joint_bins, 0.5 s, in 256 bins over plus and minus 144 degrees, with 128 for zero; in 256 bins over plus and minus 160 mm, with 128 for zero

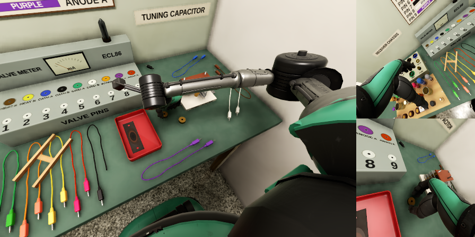R joints 76 48 -87 124 37 -106 118, 442 -171 832, 0 0 -100, 70 -71 0, 29, tips 15 25 124, 23 69 125, 6 69 125, -10 40 66, -22 39 60. L joints 85 127 -52 140 105 -65 20, 320 378 1071, 0 0 -100, -100 0 0, 96, tips 15 12 123, 21 -106 124, 4 -106 125, -13 -107 122, -28 -104 102. Torso joints 221. Base. Head -28 47. Camera 134 -37 1261, 49 -32 -81, -46 -89 7

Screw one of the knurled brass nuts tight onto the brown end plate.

127 128 127 127 126 129 128 49 128 133 127 128 125 128 128 125 128 128 128 128 128 128 128 128 128 128 128 128 128 128 255 128 128 128 128 128 128 128 128 128 128 128 128 128 128 128 128 128 128 128 128 128
